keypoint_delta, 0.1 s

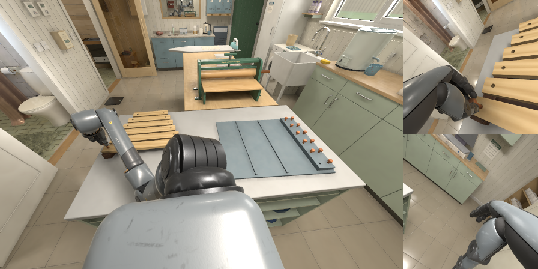R 540 248 -85, 0 100 0, 99 0 12, 96, tips 17 -13 122, 29 106 123, 6 107 125, -18 107 121. L -482 496 446, 0 100 0, 80 0 -60, 8, tips 17 -35 124, 25 -60 124, 6 -60 125, -14 -43 56. Base. Head 83 45. Camera 587, 0 70 71, 100 0 0

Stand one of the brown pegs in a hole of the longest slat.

R500500500 L500505500494500505507500495t501486496i500506498m500508497r500500500 B500500500
